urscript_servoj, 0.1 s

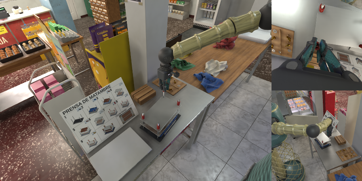R joints 108 49 57 106 97 69 52, 723 -258 1070, -1 0 -100, -1 100 0, 12. Torso joints 826. Base. Camera 275 301 1722, 59 -43 -69, -65 -76 -8
servoj([1.8911, 0.8514, 0.9992, 1.8530, 1.6974, 1.2103, 0.9021])
rq_move(227)
set_torso([0.826])
set_base([0.000, 0.000, 0.0000])

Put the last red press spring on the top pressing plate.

servoj([1.8885, 0.8524, 0.9974, 1.8513, 1.6954, 1.2075, 0.9000])
rq_move(255)
set_base([0.000, 0.000, -0.0001])
